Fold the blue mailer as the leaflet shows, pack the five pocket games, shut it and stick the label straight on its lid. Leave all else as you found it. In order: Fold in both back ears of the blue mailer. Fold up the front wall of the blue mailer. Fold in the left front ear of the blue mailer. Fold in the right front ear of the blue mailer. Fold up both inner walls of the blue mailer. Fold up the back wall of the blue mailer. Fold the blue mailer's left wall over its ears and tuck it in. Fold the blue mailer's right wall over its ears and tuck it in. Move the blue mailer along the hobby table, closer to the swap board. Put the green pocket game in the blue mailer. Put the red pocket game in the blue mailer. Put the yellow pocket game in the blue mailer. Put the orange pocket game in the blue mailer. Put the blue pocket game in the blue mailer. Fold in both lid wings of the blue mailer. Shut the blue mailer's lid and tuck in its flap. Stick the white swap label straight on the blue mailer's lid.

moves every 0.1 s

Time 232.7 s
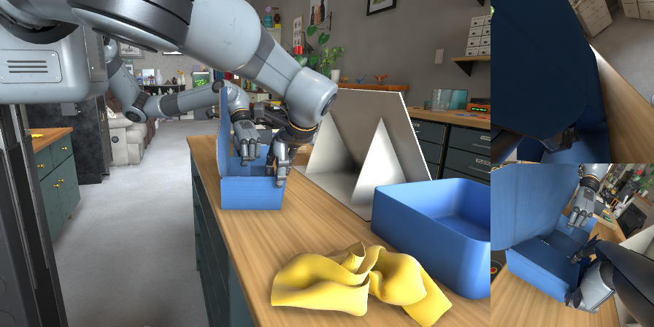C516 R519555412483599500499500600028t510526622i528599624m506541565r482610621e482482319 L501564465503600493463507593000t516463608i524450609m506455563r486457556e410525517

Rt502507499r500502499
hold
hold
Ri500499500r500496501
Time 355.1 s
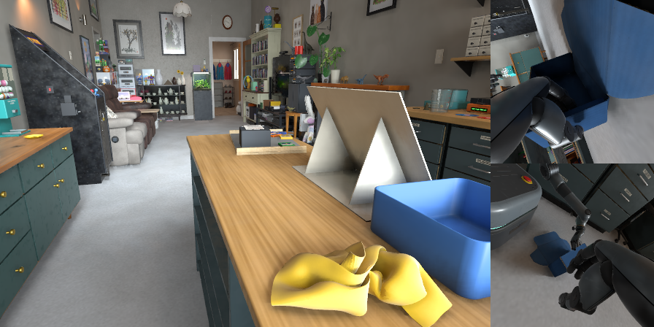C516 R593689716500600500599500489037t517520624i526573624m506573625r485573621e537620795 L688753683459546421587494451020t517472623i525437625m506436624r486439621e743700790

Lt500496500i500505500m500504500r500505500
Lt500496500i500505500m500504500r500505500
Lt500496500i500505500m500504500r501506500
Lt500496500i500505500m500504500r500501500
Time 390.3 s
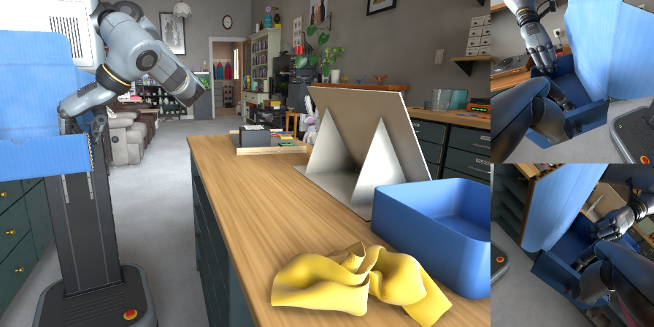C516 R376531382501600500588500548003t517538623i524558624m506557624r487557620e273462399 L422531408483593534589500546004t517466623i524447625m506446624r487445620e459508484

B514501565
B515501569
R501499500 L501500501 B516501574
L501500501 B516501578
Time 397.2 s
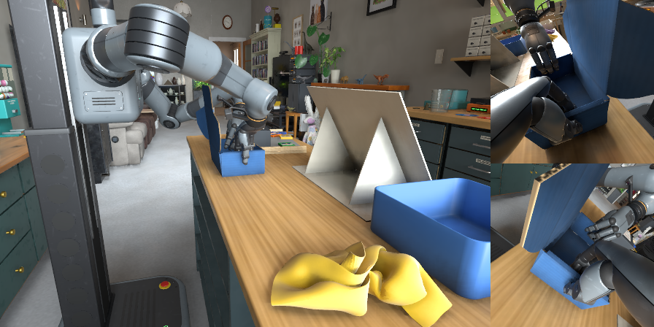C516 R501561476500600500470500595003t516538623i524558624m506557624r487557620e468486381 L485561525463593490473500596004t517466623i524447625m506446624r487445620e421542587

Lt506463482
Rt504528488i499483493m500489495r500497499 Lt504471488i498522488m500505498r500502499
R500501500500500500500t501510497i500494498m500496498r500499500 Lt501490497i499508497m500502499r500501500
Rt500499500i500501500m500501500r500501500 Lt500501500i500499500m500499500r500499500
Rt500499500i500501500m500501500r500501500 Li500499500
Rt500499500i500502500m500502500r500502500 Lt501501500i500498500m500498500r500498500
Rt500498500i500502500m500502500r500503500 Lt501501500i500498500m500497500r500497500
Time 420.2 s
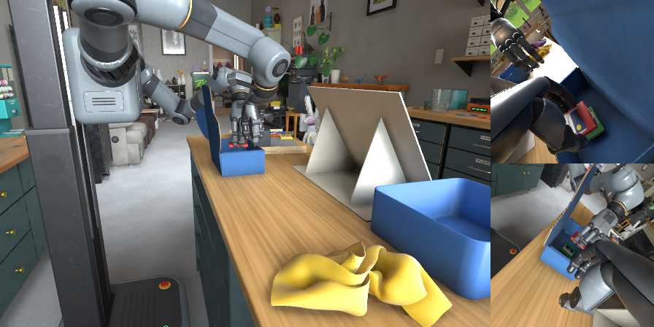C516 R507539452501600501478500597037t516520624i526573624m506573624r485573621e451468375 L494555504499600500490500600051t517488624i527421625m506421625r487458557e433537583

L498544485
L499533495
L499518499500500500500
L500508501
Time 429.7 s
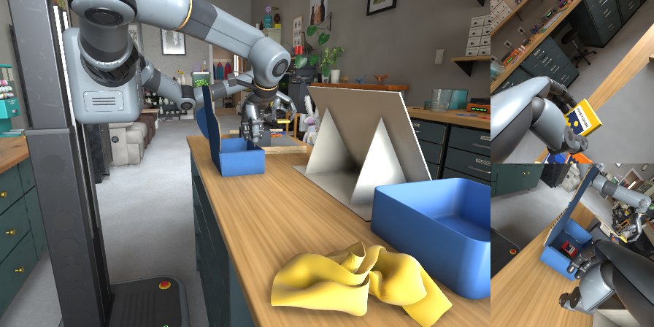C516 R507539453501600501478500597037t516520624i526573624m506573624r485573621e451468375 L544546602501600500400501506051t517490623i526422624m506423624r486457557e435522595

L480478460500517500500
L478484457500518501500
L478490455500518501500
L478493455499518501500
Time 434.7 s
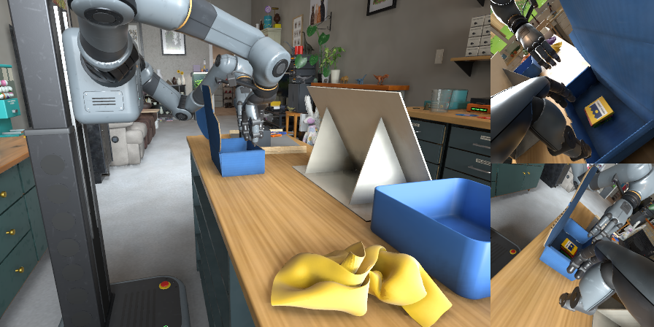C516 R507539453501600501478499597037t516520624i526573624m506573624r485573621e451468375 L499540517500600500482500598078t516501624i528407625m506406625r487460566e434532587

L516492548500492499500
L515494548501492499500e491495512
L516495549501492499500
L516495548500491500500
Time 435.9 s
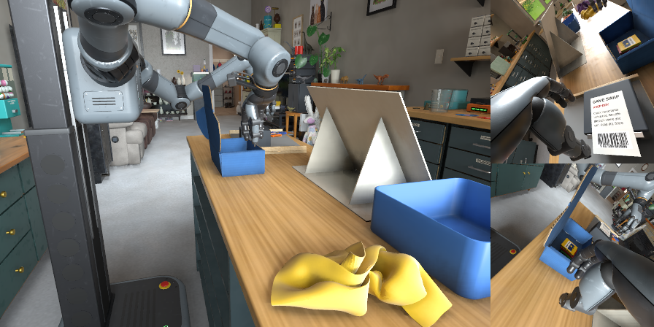C516 R507539453501600501478500597037t516520624i526573624m506573624r485573621e451468375 L521537582504600501446501584078t516501624i528407625m506406625r487460566e427522601

L516503548501492499500
L516504548501492499500
L516505548501491499500
L516507548501491499500
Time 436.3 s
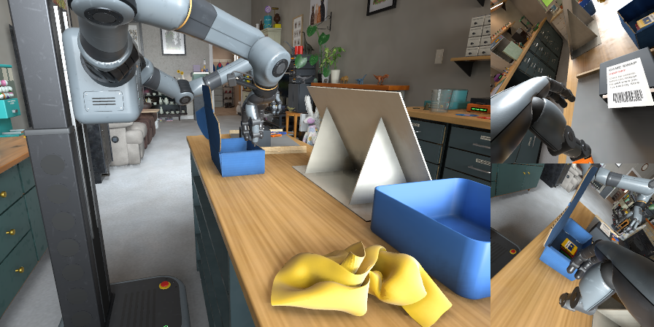C516 R507539453501600501478500597037t516520624i526573624m506573624r485573621e451468375 L528539603504600502436501577078t516501624i528407625m506406625r487460566e431516601

L516511547501492498500
L515516544501492498500
L512527533501494499500
L508535521501496499500
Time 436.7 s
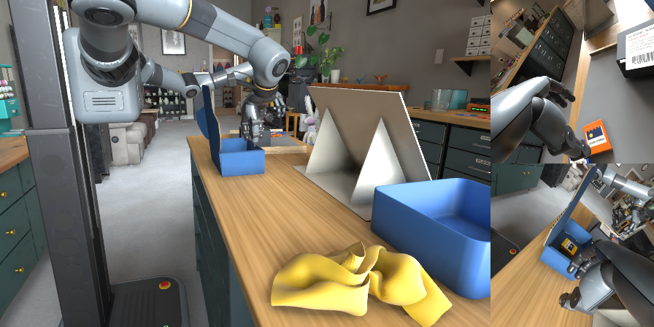C516 R507539453501600501478500597037t516520624i526573624m506573624r485573621e451468375 L533545620505600503428502570078t516501624i528407625m506406625r487460566e439509599

L504526510
hold
hold
hold
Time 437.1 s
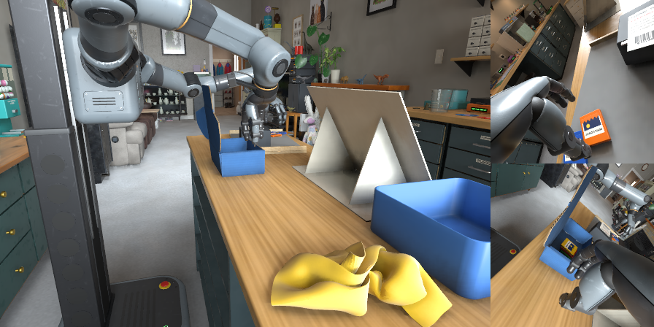C516 R507539453501600501478500597037t516520624i526573624m506573624r485573621e451468375 L535553624506600503427502568078t516501624i528407625m506406625r487460566e441509598

L499512500
L499525500
L499530500
L500527500
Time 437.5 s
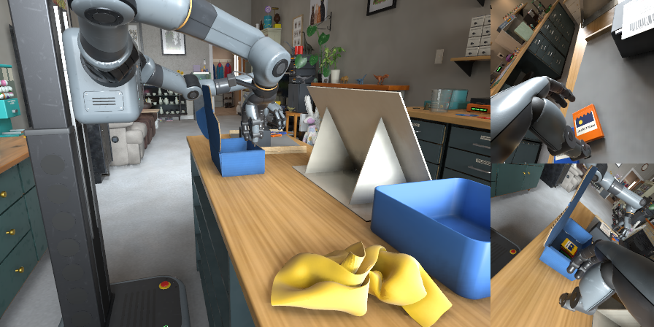C516 R507539453501600501478500597037t516520624i526573624m506573624r485573621e451468375 L534562624506600504427502568078t516501624i528407625m506406625r487460566e441511596

L500520499
L500511500
L500505500
hold
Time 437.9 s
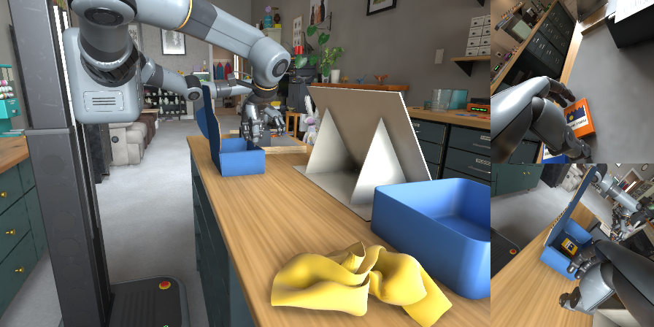C516 R507539453501600501478500597037t516520624i526573624m506573624r485573621e451468375 L534568624506600504427502568078t516501624i528407625m506406625r487460566e442512595

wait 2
Lt500499500m500501500
Lt500495500i500505500m500505500
hold
Lt500495500i500505500m500505500
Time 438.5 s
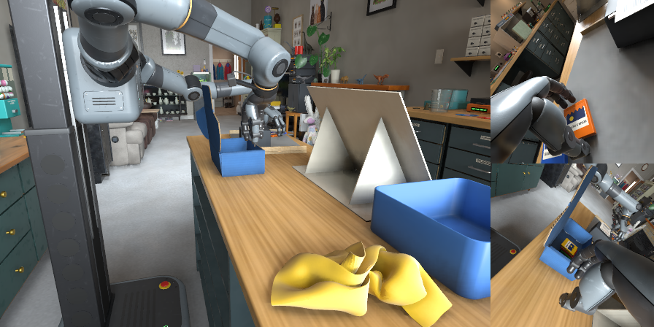C516 R507539453501600501478500597037t516520624i526573624m506573624r485573621e451468375 L534568624506600504427502568071t516497624i527410625m506410625r487460566e442512595

Lt500495500i500505500m500505500
Lt500495500i500505500m500505500
Lt500495500i500505500m500505500
Lt500501500i500505500m500499500
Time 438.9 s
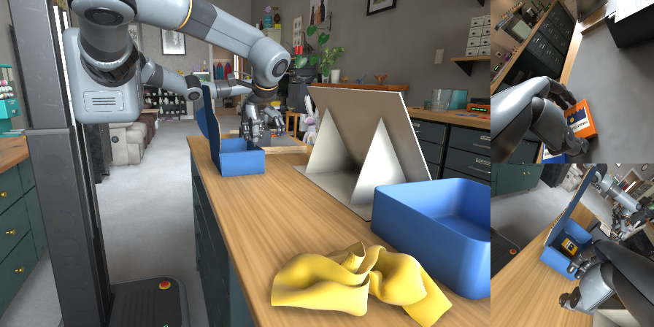C516 R507539453501600501478500597037t516520624i526573624m506573624r485573621e451468375 L534568624506600504427502568063t517494624i527416625m506413625r487460566e442512595

Lt500501500i500505500m500499500
Lt500496500i500501500m500502500
Lt501487500i500503500m500506499r500500498
Lt501481499i500505500m500509499r500500497
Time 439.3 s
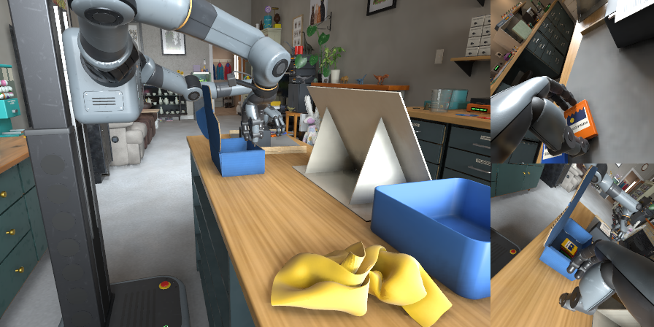C516 R507539453501600501478500597037t516520624i526573624m506573624r485573621e451468375 L534568624506600504427502568061t517493624i527417625m506414625r487460565e442512595

Li500507500
Lt501483499i499508499m500509499r500500497
Li499509499r500500497
hold
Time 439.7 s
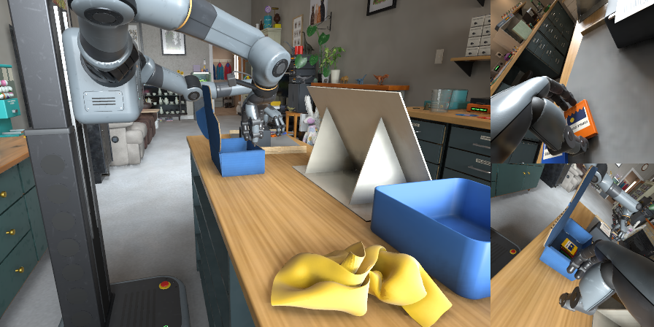C516 R507539453501600501478500597037t516520624i526573624m506573624r485573621e451468375 L534568624506600504427502568060t517492624i527418625m506415625r487460561e442512595

Lt501483499r500500497
hold
hold
Lr500499498
L500501500
hold
Lr500499499
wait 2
L500499500
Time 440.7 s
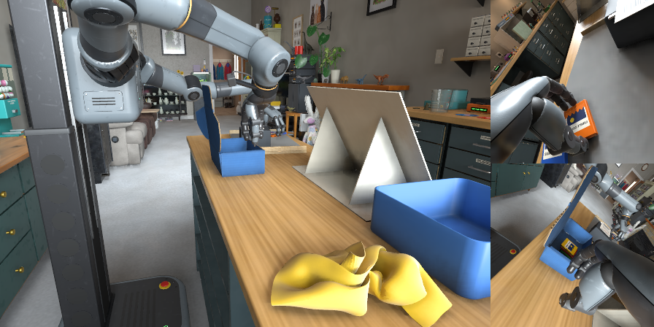C516 R507539453501600501478500597037t516520624i526573624m506573624r485573621e451468375 L534568624506600504427502568060t517492624i527418625m506415625r487458557e442512595

L500497500
L500494500
L500492499
L500485500t501483498i500507500m500511498r500499499
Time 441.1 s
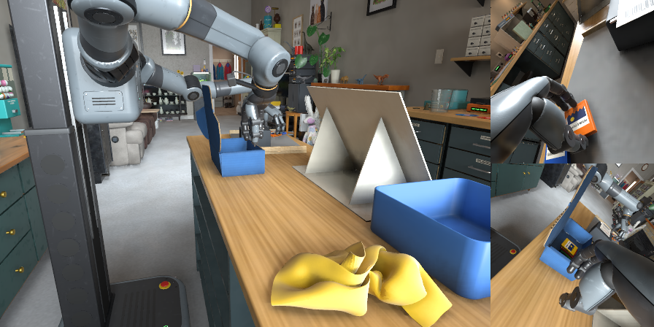C516 R507539453501600501478500597037t516520624i526573624m506573624r485573621e451468375 L534565624506600504427502568054t517489624i526421624m506415625r487458557e441512595

L499478499
L497466494500501500500
L495459486500502501500
L492462474500505501500
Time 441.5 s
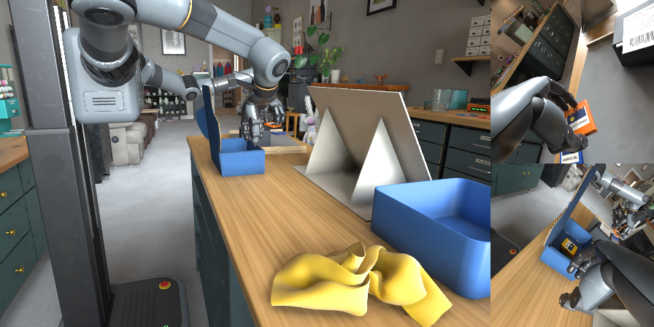C516 R507539453501600501478500597037t516520624i526573624m506573624r485573621e451468375 L534552621506600504428502569054t517488624i526421625m506415625r486457556e438512599

L488471463499507501500
L486479456499508500500t499485498m500512498e481513507
L485484453500508500500
L484490451500508501500
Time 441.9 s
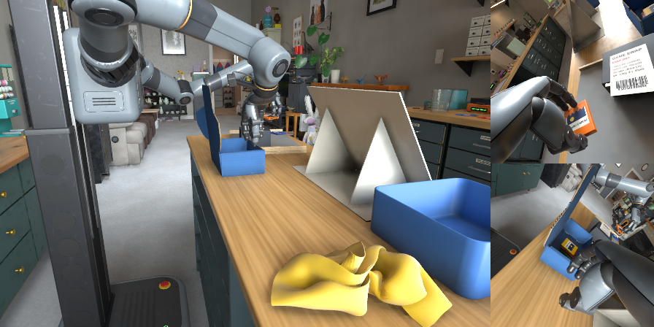C516 R507539453501600501478500597037t516520624i526573624m506573624r485573621e451468375 L528541603506600504436501577054t517488624i526421625m506415625r486457556e430518601

L484493451499509501500
L484495451499509501500
L484496450499509501500
L484497449499509501500
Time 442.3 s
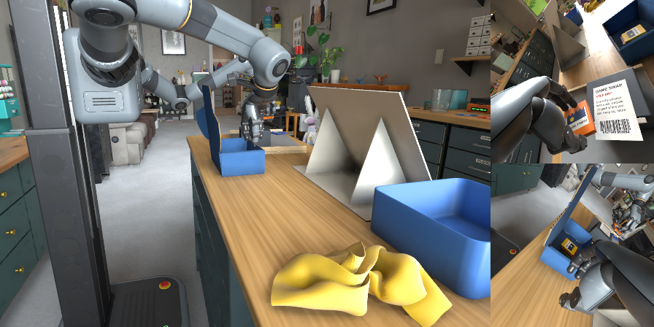C516 R507539453501600501478500597037t516520624i526573624m506573624r485573621e451468375 L521538581506600503446501584054t516488623i526421625m506416625r486457556e426523601

L485497450500509501500
L485498451500509501500
L484501450499509501500
L484503451499508500500
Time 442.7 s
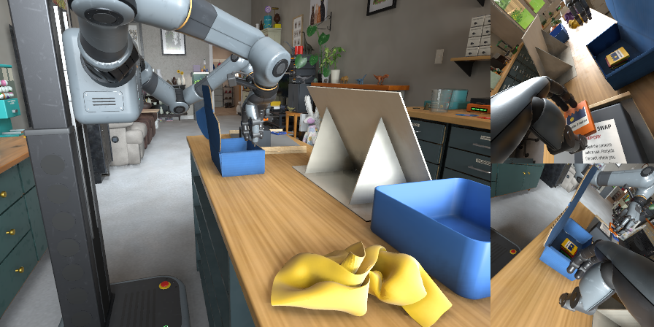C516 R507539453501600501478500597037t516520624i526573624m506573624r485573621e451468375 L514538559505600502458500591054t516488623i526421625m506416625r486457556e426527598

L484504451500508500500
L484505450500509501500
L485505451500509501500
L485506451500509501500
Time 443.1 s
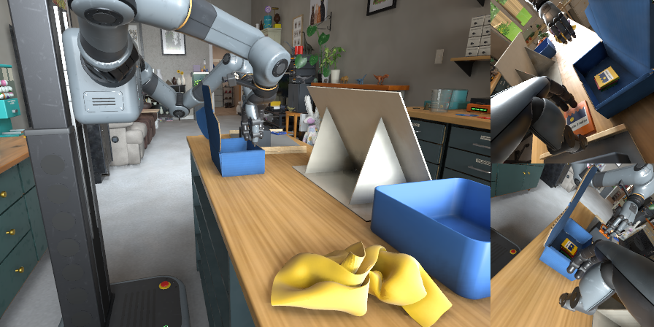C516 R507539453501600501478500597037t516520624i526573624m506573624r485573621e451468375 L507540538505600502470500595054t516488623i526421625m506416625r486457556e429531593

L484507451499509500500
L484510452499508500500
L484514453500508500500
L485520455500508500500
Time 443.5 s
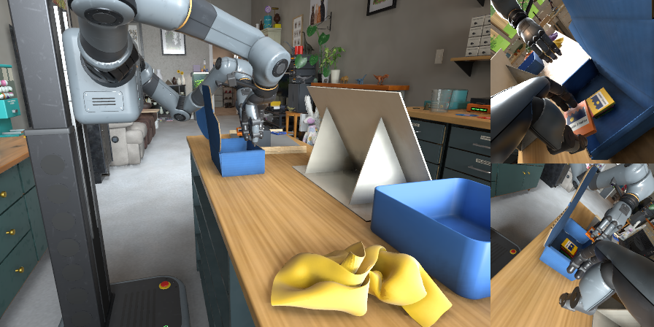C516 R507539453501600501478500597037t516520624i526573624m506573624r485573621e451468375 L500544516505600501482500598053t516488623i526421625m506416625r486457556e432534587

L487525459500507500500
L490534470500505500500
L494540481499503500500
L497531491
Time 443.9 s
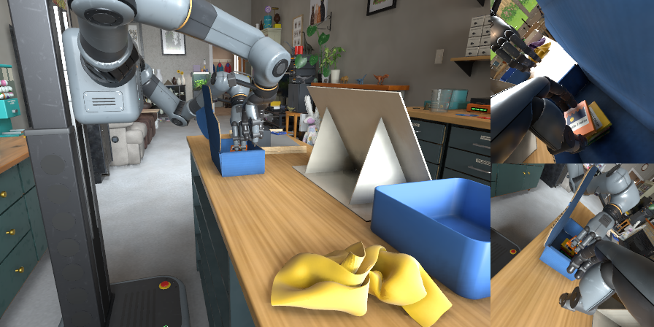C516 R507539452501600501478500597037t516520624i526573624m506573624r485573621e451468375 L496558502505600501490500600053t516488623i526421625m506416625r486457556e432539581

L499517498
L499508501500500500500t502484498i500511498
Lt503484498i499512498m500501501
hold
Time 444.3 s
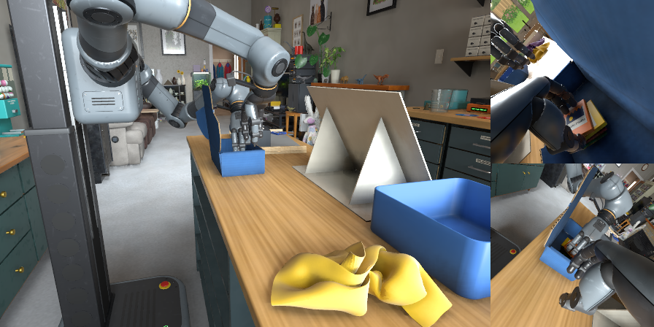C516 R507539453501600501478500597037t516520624i526573624m506573624r485573621e451468375 L495561501506600499491502600048t515486623i527420625m506424623r486457556e430540581

hold
Lt502488499i500509499
Lt501496500i500503500m500501500
Lt500501500i500499500m500499500
R501500500 Lt500501500
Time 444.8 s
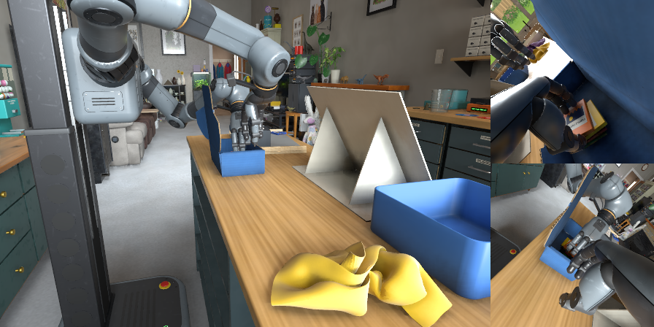C516 R507539453501600501478500597037t516520624i526573624m506573624r485573621e451468375 L495561501506600499491502600049t515487623i527419625m506424622r486457556e430540581

Lt500502500i500497500m500497500
Lt500502500i500497500m500497501
Lt500505500i501494500m500492502r500501502
Lt501508500i501493500m500490501r500501505
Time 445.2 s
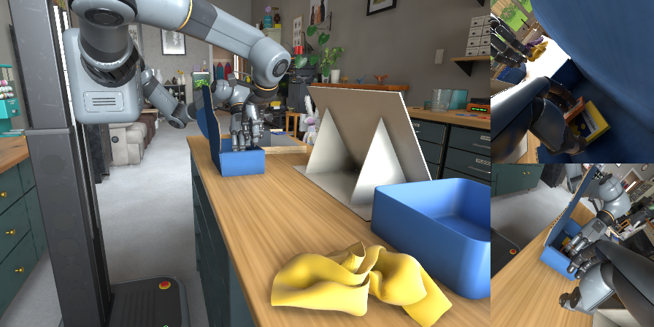C516 R507539453501600501478500597037t516520624i526573624m506573624r485573621e451468375 L495563502505600500491501600059t515491623i527414625m506418624r486458557e430540581

Lt502507500i500495500m500492501r500501505
Lm500495501r500501505
Lt501501500r500501505
Lr500501505
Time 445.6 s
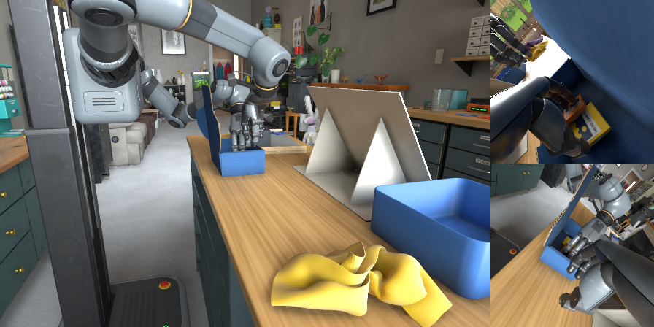C516 R507539453501600501478500597037t516520624i526573624m506573624r485573621e451468375 L495563502505600500491500600069t517496623i527411625m506411625r487459564e430540581

hold
hold
hold
L500483500t500498500
L501465501i500501500m500501500e511493498
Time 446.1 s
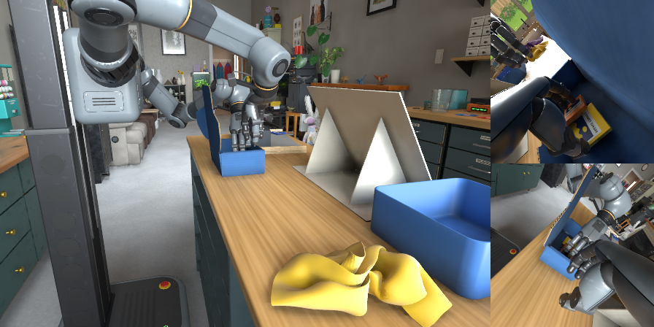C516 R507539453501600501478500597037t516520624i526573624m506573624r485573621e451468375 L495560502505600500491500600069t517496623i527411625m506411625r487459566e431539581

L503458507500497500500t500499500
L505459516500493500500
L509468528500488501500
L513480537499484501500
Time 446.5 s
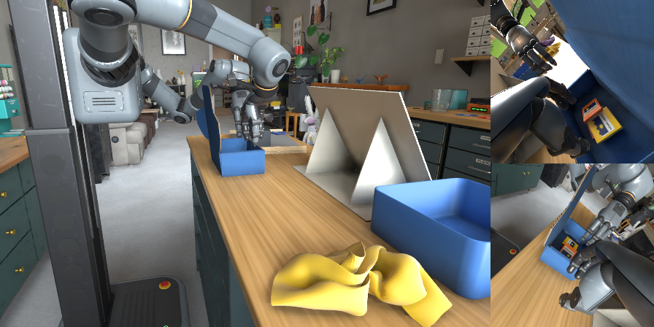C516 R507539452501600501478499597037t516520624i526573624m506573624r485573621e451468375 L497544507505600500483501599067t517495623i527412625m506412625r487459566e434535584

L514488541499482500500
L514491541500482500500
L514493540500482500500
L515495540500482500500
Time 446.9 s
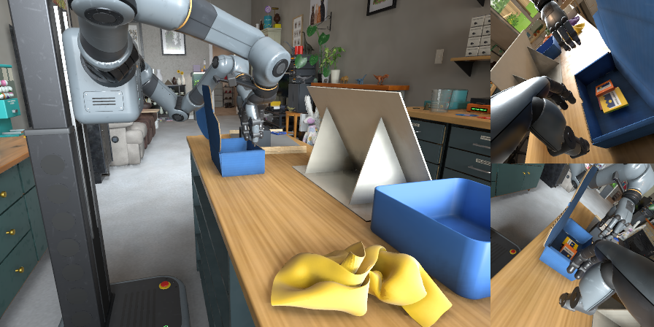C516 R507539453501600501478499597037t516520624i526573624m506573624r485573621e451468375 L504539527504600501454501589067t517495623i527412625m506412625r487459566e428534590

L514496541500483500500
L514497541500483500500
L514497541500482500500e492500506
L514497540500482500500
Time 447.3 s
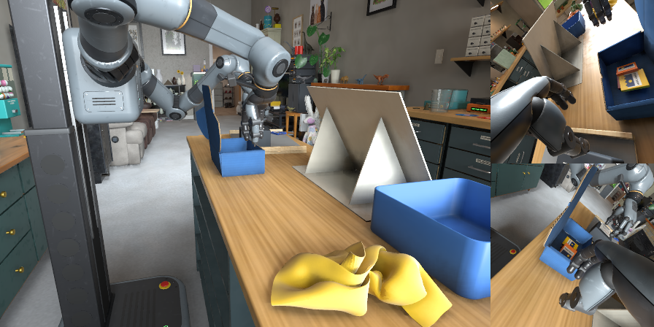C516 R507539453501600501478500597037t516520624i526573624m506573624r485573621e451468375 L510537545504600501432502574067t517495623i527412625m506412625r487459566e424533594

L514497540500482500500
L515498541500482500500
L514499541499482500500
L514499541500482500500
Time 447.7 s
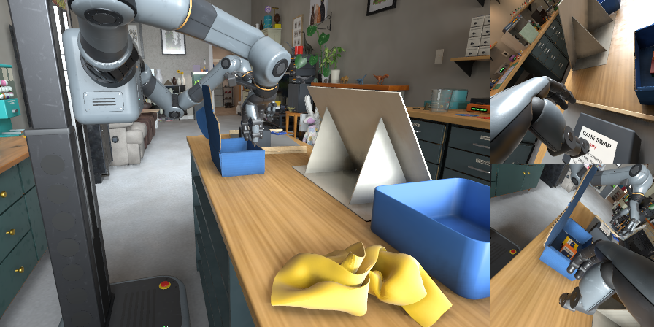C516 R507539453501600501478500597037t516520624i526573624m506573624r485573621e451468375 L517536563503600501415502552067t517495623i527412625m506412625r487459566e421532597

L514500540500482500500
L514500540500482500500
L514501541500482500500
L514501541500482500500
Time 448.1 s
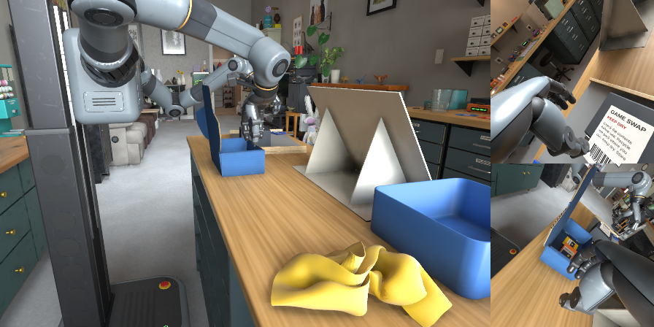C516 R507539453501600501478500597037t516520624i526573624m506573624r485573621e451468375 L523537581502600501404502527067t517495623i527412625m506412625r487459566e421530599

L514501541500483500500
L514501540500483500500
L514502540500482500500
L514503540500482500500
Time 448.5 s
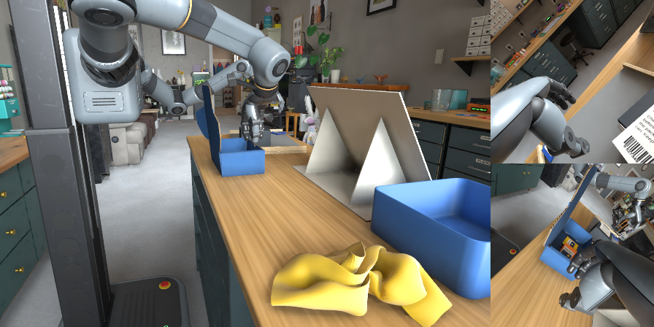C516 R507539453501600501478500597037t516520624i526573624m506573624r485573621e451468375 L529538599501600501400501500067t517495623i527412625m506412625r487459566e424527599

L515503540500482499500
L515504540500482499500
L514506540500482500500
L514507540500482500500
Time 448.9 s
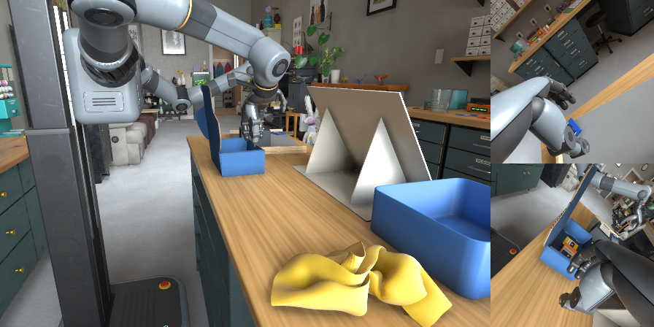C516 R507539453501600501478500597037t516520624i526573624m506573624r485573621e451468375 L535540617501600500404501473067t517495623i527412625m506412625r487459566e429523599

L514510540501482500500
L514514539501483500500
L511526531500486499500
L508535520500490499500
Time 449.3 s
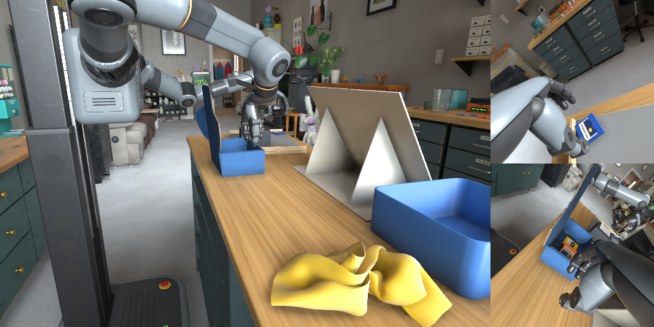C516 R507539453501600501478500597037t516520624i526573624m506573624r485573621e451468375 L541547633500600500413500450067t517495623i527412625m506412625r487459566e436519596

L504526510
hold
hold
hold
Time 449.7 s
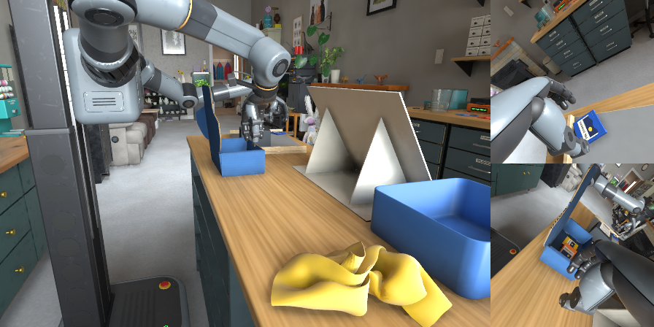C516 R507539453501600501478500597037t516520624i526573624m506573624r485573621e451468375 L542553636501600500415500447067t517495623i527412625m506412625r487459566e437520595

hold
hold
L502513500500499500500
L504525499500498500500
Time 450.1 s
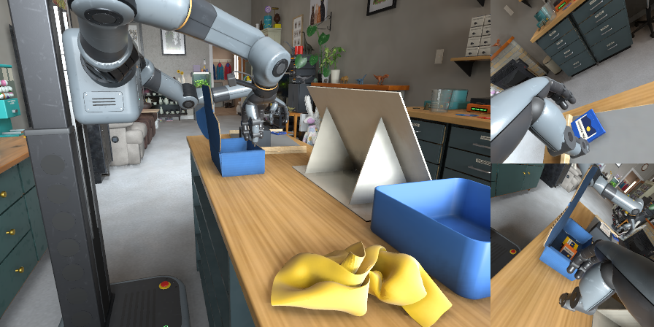C516 R507539453501600501478500597037t516520624i526573624m506573624r485573621e451468375 L542557636501600500416500446067t517495623i527412625m506412625r487459566e437521594

L503530499
L501528499
L500521500
L500512500
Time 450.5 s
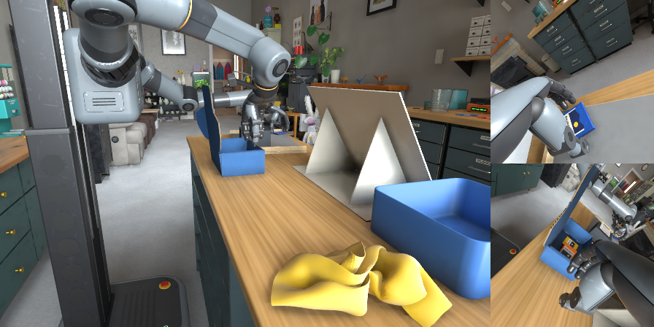C516 R507539453501600501478500597037t516520624i526573624m506573624r485573621e451468375 L543567635501600500416500446067t517495623i527412625m506412625r487459566e438523592

L499505500
hold
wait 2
Lt500494500i500504500
L500501500
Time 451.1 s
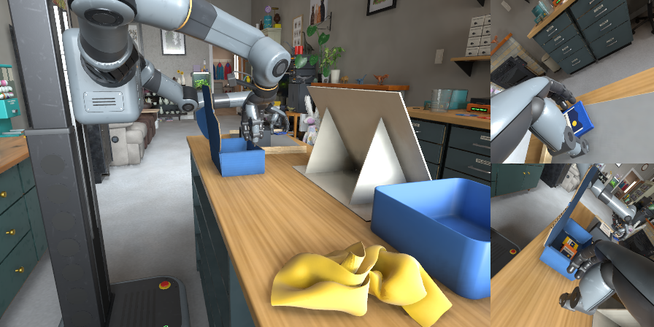C516 R507539453501600501478500597037t516520624i526573624m506573624r485573621e451468375 L543568635501600500416500446066t517494623i527413625m506411625r487459566e438524592

Li500504500
Lt500494500i500504500
Li500504500
Lt500495500i500505500
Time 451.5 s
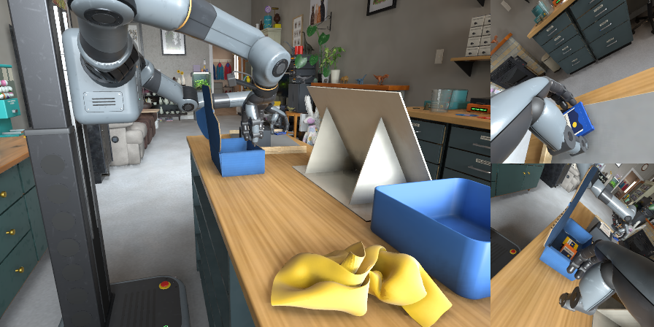C516 R507539453501600501478500597037t516520624i526573624m506573624r485573621e451468375 L543568635500600500416500446060t517491623i527418625m506411625r487459566e438524591

Lt500495500i500505500
Lt500495500i500505500
Lt500497501i500501500
Lt501490500i500503500m500505500r500500499
Lt501484499i500506499m500508499r500500497
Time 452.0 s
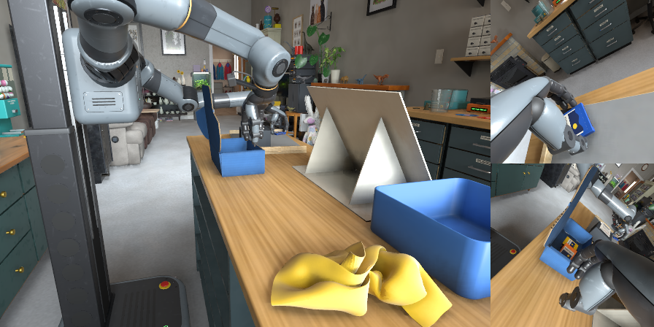C516 R507539453501600501478500597037t516520624i526573624m506573624r485573621e451468375 L543568635500600500416500446058t517490624i527421625m506411625r487459566e438524591

L500501501t501479498i499509499m500510499
L500500501i499510499r500500497
Lt502479497i499514498m500507499r500500497
Li499515498
